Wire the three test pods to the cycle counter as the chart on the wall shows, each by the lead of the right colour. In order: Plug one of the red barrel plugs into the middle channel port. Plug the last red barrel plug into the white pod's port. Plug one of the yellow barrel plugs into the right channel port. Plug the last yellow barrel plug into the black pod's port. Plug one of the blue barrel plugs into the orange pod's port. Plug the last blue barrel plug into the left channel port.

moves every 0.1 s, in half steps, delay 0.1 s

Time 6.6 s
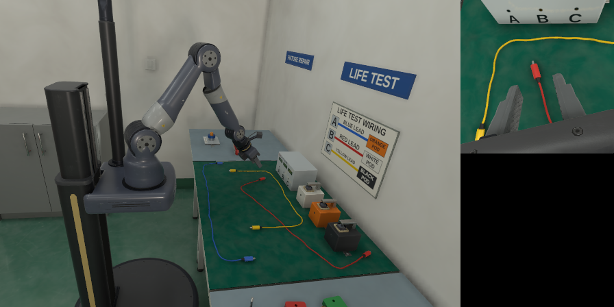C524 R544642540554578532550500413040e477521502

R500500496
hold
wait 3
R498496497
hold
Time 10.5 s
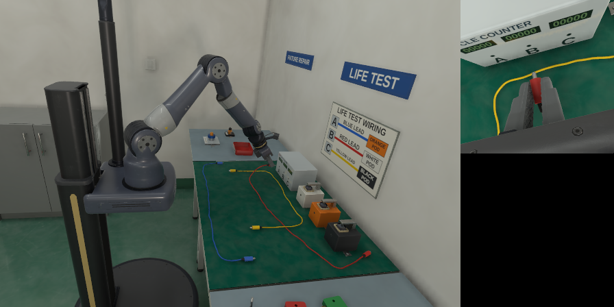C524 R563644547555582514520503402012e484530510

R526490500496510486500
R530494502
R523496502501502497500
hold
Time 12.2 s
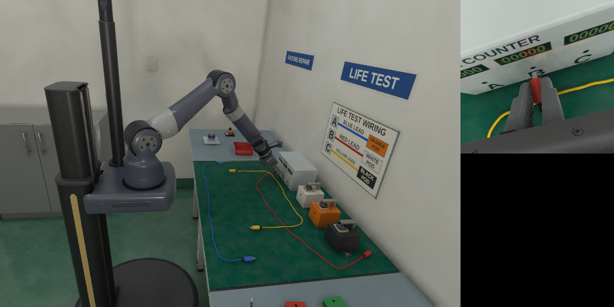C524 R575656552562578510515500401012e492545517

R520496501
R523494502
R524494501
R523494502
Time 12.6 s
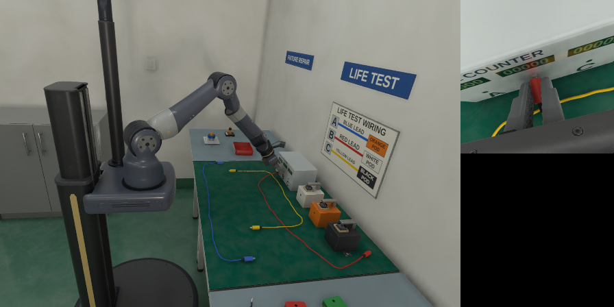C524 R577656552561578509515500401012e494547517

R520494501
hold
hold
R506496498
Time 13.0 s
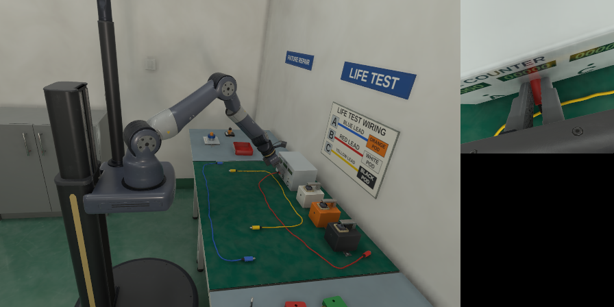C524 R578656552561579509515500401012e494547516

R496498498
R493498497
hold
hold
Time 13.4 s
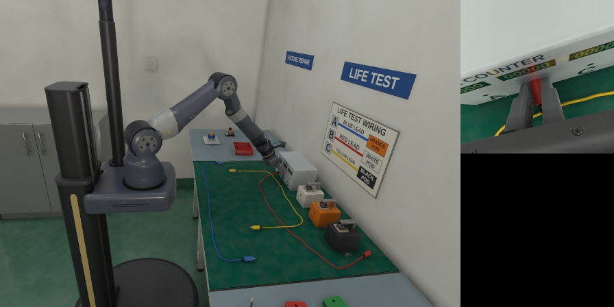C524 R578656552562578510515500401012e494546516

R495498496500502500514
hold
hold
hold
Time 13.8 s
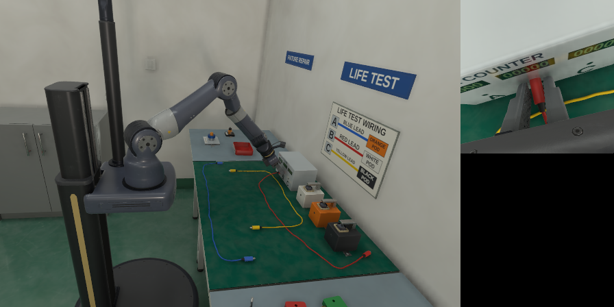C524 R578656552562578510515500401023e494546517

hold
hold
R491486497500500500514
R480474491
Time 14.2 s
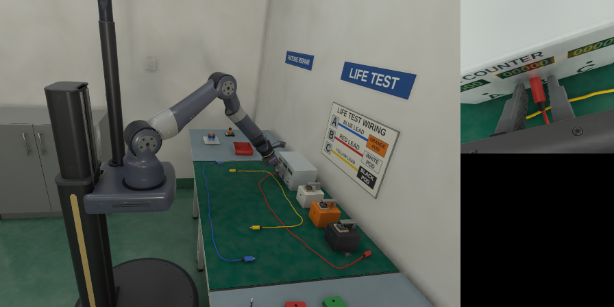C524 R577656552562578509515500401026e493546517

R474464467497500502500
R474464438493500507500
R491476406488504510500
R507494386485506514500
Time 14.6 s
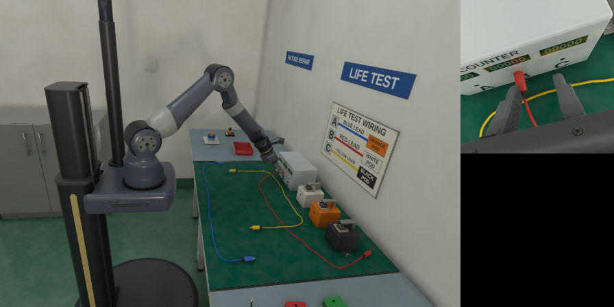C524 R573649543560580506514497401040e490538512

R514504377486506516500
R514502377490506514500
R514500377491506513500
R514502377493506514500
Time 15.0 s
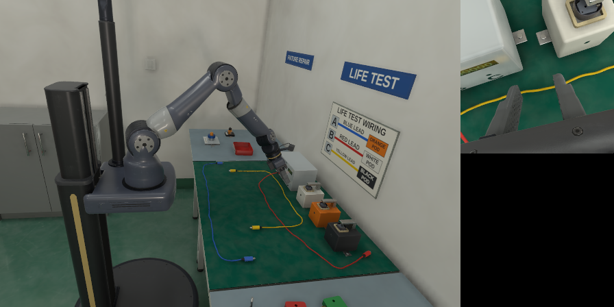C524 R576650517551586496511489401040e493535501

R516502380497506514500
R516500380499504513500
R516500380502504511500
R517500382504502509500
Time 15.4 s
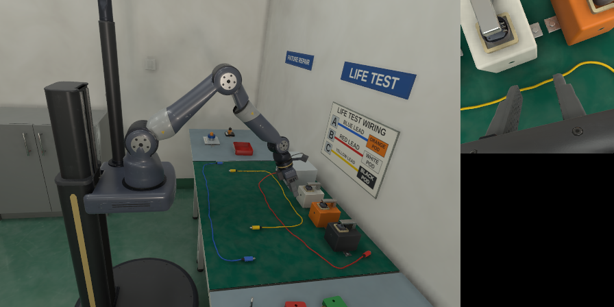C524 R580650491542591493508489401040e497535487

R517500382504500507500
R517498382507500503500
R517500382507500500500
R518500384509498499500
